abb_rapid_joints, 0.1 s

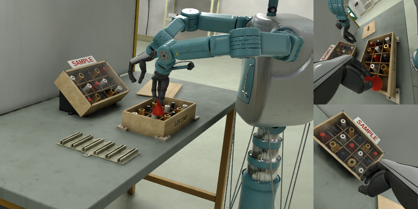R joints 100 20 -105 87 56 -83 103, 591 -119 133, 0 -1 -100, 87 -50 0, 14, tips 14 32 125, 24 62 126, 6 62 125. L joints 110 50 -115 96 116 -47 -38, 506 205 146, -2 8 -100, -32 94 8, 12, tips 15 -33 124, 24 -59 126, 6 -60 125. Torso joints 308. Base. Camera 613 1779 628, -6 -95 -30, -100 4 8
T_ROB_R: MoveAbsJ [99.7,19.5,-104.9,86.6,56.1,-82.9,103.3], vmax, fine, tool0;
T_ROB_R: g_MoveTo 14.3;
T_ROB_R: Set_thumb [14.5,32.5,124.8];
T_ROB_R: Set_index [23.8,61.7,125.5];
T_ROB_R: Set_middle [6.1,61.9,125.2];
T_ROB_L: MoveAbsJ [109.6,50.3,-114.7,96.1,116.3,-46.8,-38.4], vmax, fine, tool0;
T_ROB_L: g_MoveTo 12.0;
T_ROB_L: Set_thumb [15.1,-32.6,123.9];
T_ROB_L: Set_index [23.7,-59.0,125.7];
T_ROB_L: Set_middle [6.3,-60.1,125.0];
Set_torso [308.3];
Set_base [0.0,0.0,0.0];

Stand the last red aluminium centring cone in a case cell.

T_ROB_R: g_MoveTo 14.4;
T_ROB_R: Set_thumb [14.6,32.8,124.8];
T_ROB_R: Set_index [23.8,60.9,125.6];
T_ROB_R: Set_middle [6.1,61.9,125.1];
T_ROB_L: MoveAbsJ [108.9,51.0,-113.7,97.6,117.1,-48.2,-41.3], vmax, fine, tool0;
T_ROB_L: g_MoveTo 0.0;
T_ROB_L: Set_thumb [15.9,-40.8,121.6];
T_ROB_L: Set_index [22.8,-54.1,124.4];
T_ROB_L: Set_middle [6.2,-57.3,123.3];
